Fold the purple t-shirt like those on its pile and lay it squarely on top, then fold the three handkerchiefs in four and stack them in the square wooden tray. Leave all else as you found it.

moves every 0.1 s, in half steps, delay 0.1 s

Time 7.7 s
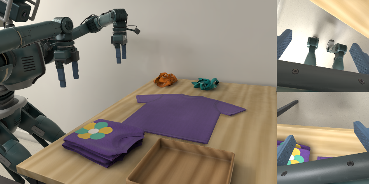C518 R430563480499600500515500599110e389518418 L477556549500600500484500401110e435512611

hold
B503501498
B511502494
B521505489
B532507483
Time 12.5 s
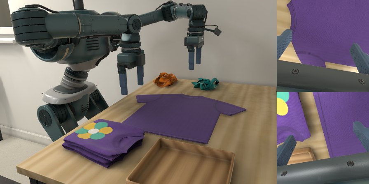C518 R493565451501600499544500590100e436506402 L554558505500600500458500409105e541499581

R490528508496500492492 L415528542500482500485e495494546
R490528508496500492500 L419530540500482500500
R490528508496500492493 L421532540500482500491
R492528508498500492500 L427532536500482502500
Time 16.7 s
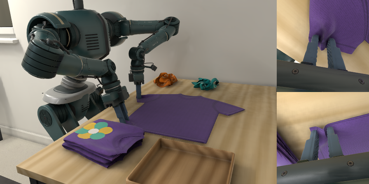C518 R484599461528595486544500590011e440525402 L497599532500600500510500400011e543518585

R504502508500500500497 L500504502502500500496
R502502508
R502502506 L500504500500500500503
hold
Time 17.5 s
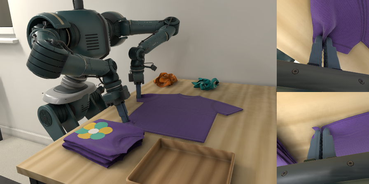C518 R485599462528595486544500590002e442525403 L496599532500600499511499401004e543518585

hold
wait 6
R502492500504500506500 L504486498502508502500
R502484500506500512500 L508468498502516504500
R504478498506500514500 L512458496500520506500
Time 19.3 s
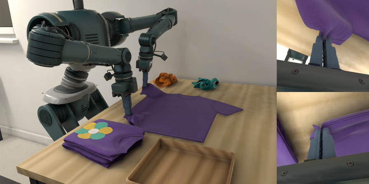C518 R488590461504600498544500590002e443517403 L506582528491600502478500403004e541505592

R520484489508500518500e514486506 L547470477504524508500e500492498
R522486489510500518500 L553472475504524508500e502496488
R524488489510500518500 L555478472504524508500e504498482
R524492487508500518500 L557484472504524508500e503498474
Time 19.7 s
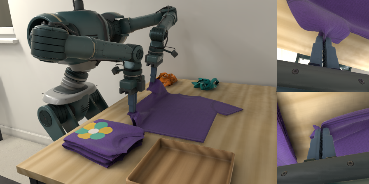C518 R493587459491599505544500590002e446515405 L517575523486599507462501408004e542503590

R524496487508500518500 L557492472504524510500
R524500487508500518500 L559500472506524510500
R526504487508500518500 L559510470508526512500
R526508487508500518500 L561522468508526512500
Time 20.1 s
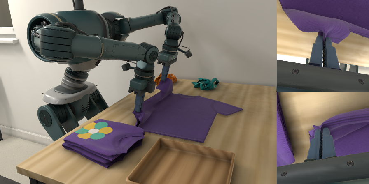C518 R498586456477597511544500590002e452517407 L529574517480597514446501416004e543506581

R526510487508500518500 L563528470508526512500
R524512487508500518500 L559532472510526510500
R522512489508500516500 L553534475510524510500
R520514489506500516500 L547536479510522508500
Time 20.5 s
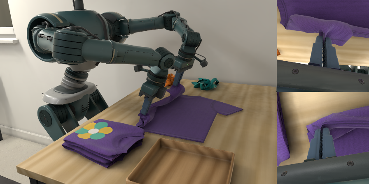C518 R503588454465592517544500590002e458520411 L542580510474593525431500428004e543513567

R518514490506498514500 L541536481508518508500
R514516492506498514500 L536536483508516508500
R512518494506500514500 L532538485510516506500
R510520496506500514500 L528540487510516506500
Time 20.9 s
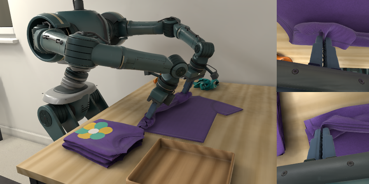C518 R507591452455586522544500590002e464524416 L550588506472590534422500437004e540520554

R508520496506500512500 L522540489508514506500
R506514498504500508500 L512526494506510504500
hold
R500500500
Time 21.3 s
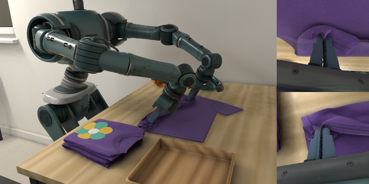C518 R508595451448582525544500590002e467527419 L554594504472586542417500444004e536526545

hold
hold
hold
R494492502 L490478506496494498500e515474526
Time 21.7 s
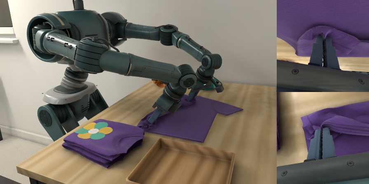C518 R508595451448582525544500590002e467527419 L554594504472586542417500444004e536526545

R488484504 L480456511494490496500e523452547
R486482506 L474446515494488494500e526454555
R486486506 L470452513494488496500e518464556
R486488506 L470458515494488496500e515470550
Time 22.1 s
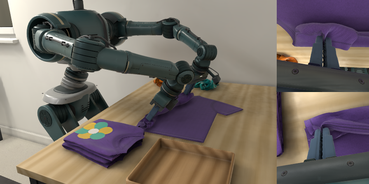C518 R506591452449582525544500590002e465525416 L549585507472589536422501438004e541517556

R486488506 L468464515494488496500e511470546
R488490504 L464468517494488496500
R488492504 L463472519496488498500
R488494504 L461476519498488498500
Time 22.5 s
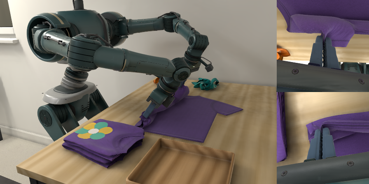C518 R503589453449582525544500590002e463524415 L542578510472591529428500431004e543511567

R490496504 L459478519498490498500
R490500504502500502500 L459482519496490498500
R490502504 L463490519496490498500
R490502504502500504500 L464502517
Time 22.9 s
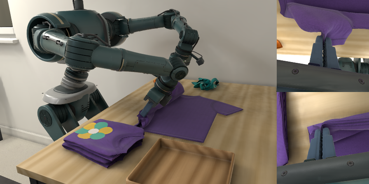C518 R501589454448581526544500590002e462524414 L533574515472593525433500426004e543508575

R490504504 L466512515500498500500e500498516
R490506504500500504500 L468522515e500500510
R490506504 L472528515
R494504502502500504500 L478528511
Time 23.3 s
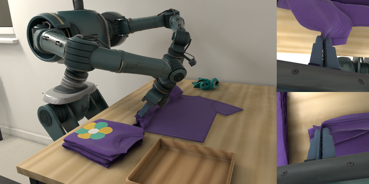C518 R499590455446580526544500590002e461525414 L526578518472593525434500425004e543509577

R496506500 L488524506
R500506500504500504500 L502516498504504504500
R502506500504500506500 L516510494510510510500
R504506498504500508500 L530506485512514512500
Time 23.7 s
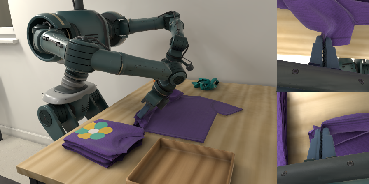C518 R498591455443577528544500590002e462526414 L526582518470591529431500427004e543511575

R506506496502500508500 L539504481510514510500
R510506496502500506500 L541504479510514510500
R512506496504500506500 L541506481512514510500
R514508494504500508500 L538512483512512510500
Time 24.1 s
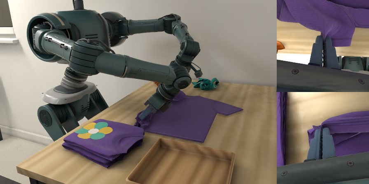C518 R500592454439574530544500590002e465528417 L535583514466585540424500435004e542515564

R516508492502498508500 L534520483512512510500
R518508490502498506500 L532528485512510508500
R520508489502500506500 L530536485512510508500
R522508489504500506500 L528542487512510510500
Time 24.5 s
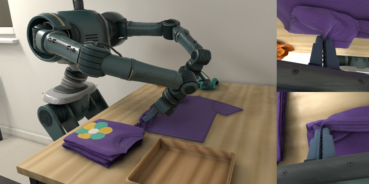C518 R504594452435570531544500590002e470531422 L542588510463579550420500441004e539522551

R522508489504500506500 L526544487512510508500
R514504494502500504500 L516528494
R504502498 L506510498502502500500
hold
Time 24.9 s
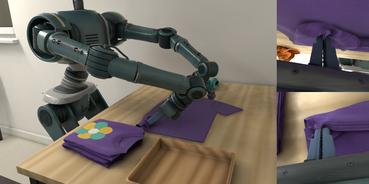C518 R507595451433567533544500590002e473533426 L545594509463574556417500444004e534529542

hold
hold
hold
R494490504498500496500 L494474504494492496500e519464531
R488480508496500494500 L486446510488486490500e538442565
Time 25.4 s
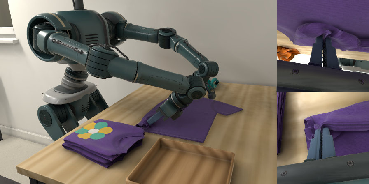C518 R507594451434568532544500590002e472532425 L545593509462575554418500443004e535526544

R484474512496500492500 L478436515486482488500e538438581
R484478512496500492500e481474475 L474444515486480488500
R484482510496500492500 L472454517486480488500
R484484510496500492500 L469460519484480488500
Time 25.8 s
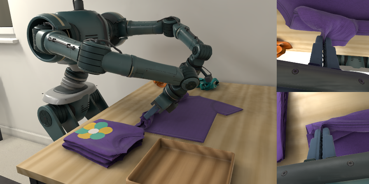C518 R503590454438573530544501590002e468527419 L540581512464584540427501432004e542514561

R482488512496500488500 L463470521484478484500
R480492515496500486500 L457474523483474480500
R480494513494500486500 L453480525483472480500
R480496511494500486500 L451488527483472480500
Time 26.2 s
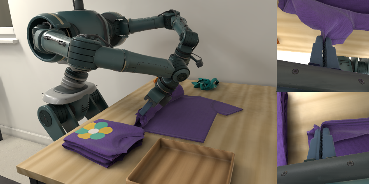C518 R499588456445580526544500590002e462523414 L531575517470593523441501419004e543508578

R482500510494500488500 L451504525488476484500
R484504510496500490500 L449518523492480486500
R486508508496500490500 L451534523496482488500e497498526
R486510508496500490500 L455540523496480490500
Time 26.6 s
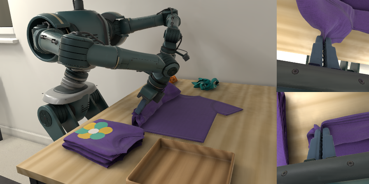C518 R496588459452585523544500590002e458522411 L520578523479597512454501411004e542506588

R488508506496500490500 L464536517494480490500
R492506504496500492500 L476526511494484492500
R500502500498502498500 L496510502500498502500
R506498498502500506500 L516494494506510512500
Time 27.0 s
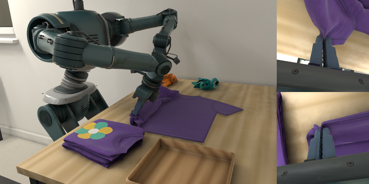C518 R494590459457588521544500590002e456522409 L515584525482598507463500407004e542508591

R510494496506500510500 L532484487508516516500
R514492492506500510500 L542480485508518516500
R516492492504500510500 L545480481508518516500
R518496492504500510500 L545486481508518516500
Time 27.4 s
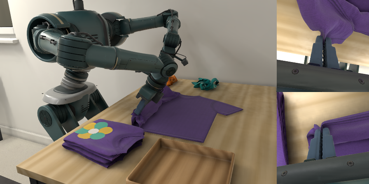C518 R497588458451584524544500590002e459523412 L523580522471594516451500413004e543509586

R518500490504500510500 L543496481510518516500
R518502490504500510500 L542504483512516516500
R520504489504498510500 L540512483512516514500e500514444
R522506489504498510500 L540516485510516514500e498514442
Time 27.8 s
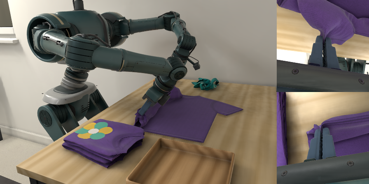C518 R501588456445579527544500590002e464524415 L532580518463589528441501419004e543512575

R522510489504500510500 L538520485510516514500
R520510491504500508500 L534522485510516514500
R518510492504500508500 L532524487510514512500
R516510492504500508500 L530526489510510510500
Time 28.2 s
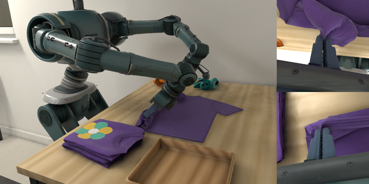C518 R505590454439574529544500590002e469527420 L540585515458582539432500426004e542517563

R514514492504500508500 L528530489510510508500
R512516492504500508500 L524532489508510508500
R510518494504500508500 L522536489508510508500
R510518494502500508500 L520536491508508506500
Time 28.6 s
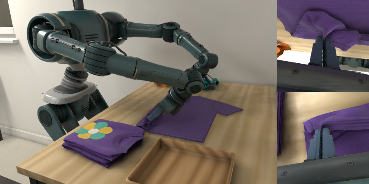C518 R508593452436570532544500590002e472530424 L544590513455577546428500431004e540523554

R506512496 L512522494506506504500
hold
R500500500500500500500
L500500502
